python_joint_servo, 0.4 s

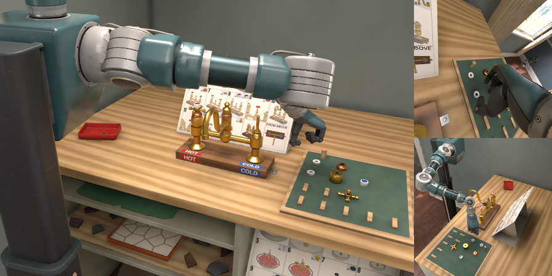R joints 54 83 -76 96 44 -61 87, 476 -532 957, -1 1 -100, 56 -83 -1, 20, tips 16 22 106, 17 71 107, 6 44 74, -10 40 66, -21 39 60. Torso joints 805. Base. Camera -636 -498 1512, 87 22 -45, 25 -97 2
arm.servo_j([0.934, 1.449, -1.320, 1.670, 0.759, -1.064, 1.514])
arm.gripper.move(0.020)
arm.move_thumb(0.016, 0.022, 0.106)
arm.move_index(0.017, 0.071, 0.107)
arm.move_middle(0.006, 0.044, 0.074)
arm.move_ring(-0.010, 0.040, 0.066)
arm.move_little(-0.021, 0.039, 0.060)
torso.move(0.805)
base.move(0.000, 0.000, 0.000)

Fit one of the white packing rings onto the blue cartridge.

arm.servo_j([0.838, 1.400, -1.360, 1.545, 0.691, -0.955, 1.623])
arm.move_thumb(0.017, 0.022, 0.106)
arm.move_index(0.017, 0.070, 0.107)
arm.move_ring(-0.011, 0.040, 0.066)
arm.move_little(-0.021, 0.039, 0.059)
